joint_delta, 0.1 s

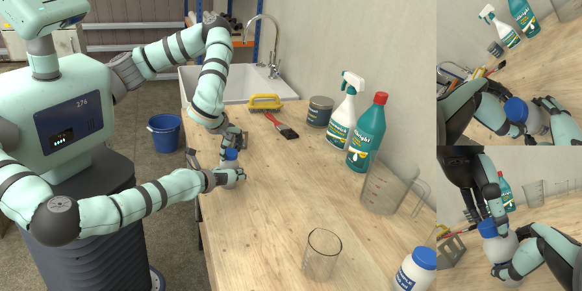R joints 83 17 -83 80 -135 13 -80, 451 243 54, -39 80 -46, 90 44 0, 50, tips 14 9 104, 18 71 105, 5 72 105. L joints 118 61 -109 114 -130 122 -67, 452 251 115, 0 1 -100, -9 -100 -1, 52, tips 12 -6 104, 18 -71 106, 3 -71 105. Torso joints 241. Camera 817 -381 620, -45 70 -55, 83 56 2

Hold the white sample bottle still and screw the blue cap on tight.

R496499502501495504499485t500531493i499480497m500487498 L499500499496499496495495t502499500i500504500m500505499
